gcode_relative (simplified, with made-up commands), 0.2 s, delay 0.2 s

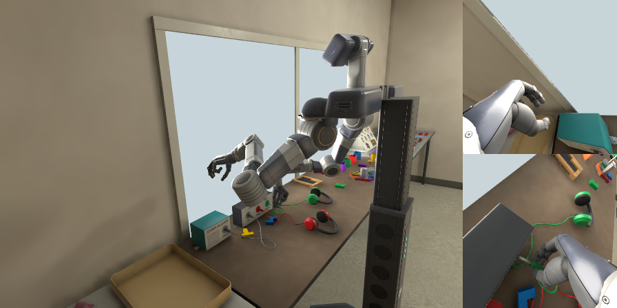R 464 -92 820, 1 34 -94, -4 -94 -34, 10, tips 15 32 124, 24 56 126, 7 57 125, -10 43 56, -22 41 51. L 522 288 1101, 30 17 -94, -82 -47 -34, 31, tips 15 -24 124, 24 -70 125, 6 -70 125, -10 -40 66, -21 -39 59. Base. Camera -293 1020 1489, 68 -69 -25, -72 -69 -7

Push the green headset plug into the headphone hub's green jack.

T1 G91 G1 X7.5 Y-0.3 Z0.4 A0.0 B0.0 C0.0 S0.0
T2 G91 G1 X0.0 Y0.0 Z0.0 A0.0 B0.0 C0.0 S30.7
